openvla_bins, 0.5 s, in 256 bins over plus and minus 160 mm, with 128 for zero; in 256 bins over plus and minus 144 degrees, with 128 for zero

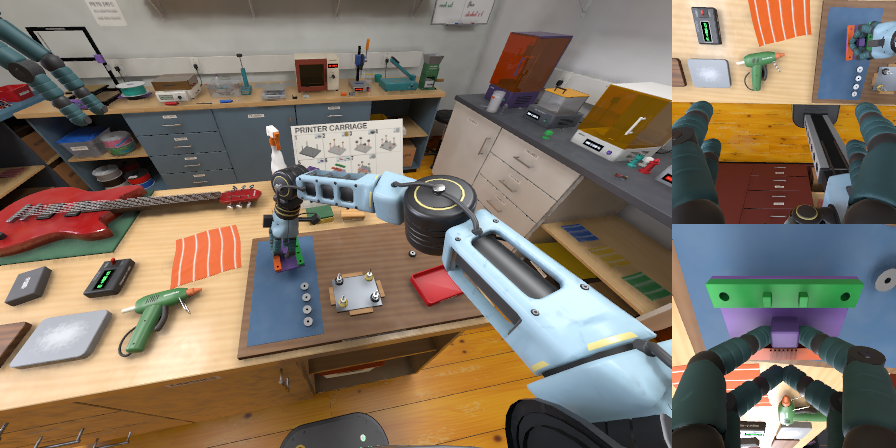R -157 73 627, -27 75 61, 33 66 -67, 16, tips 19 -15 131, 19 17 131, -19 5 127, -19 -7 127. L -372 -133 266, 0 70 71, 98 -12 12, 112, tips 19 66 131, 19 -66 131, -19 -66 131, -19 66 131. Base. Head -10 45. Camera 1447, 0 -70 -71

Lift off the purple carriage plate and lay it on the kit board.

127 140 142 128 130 130 3 128 128 128 130 127 128 128 128 128 128 128 128 128 128 128 128 128 128 255 128 128 128 128 128 128 128 128 128 128 128 128 128 128 128 128 128
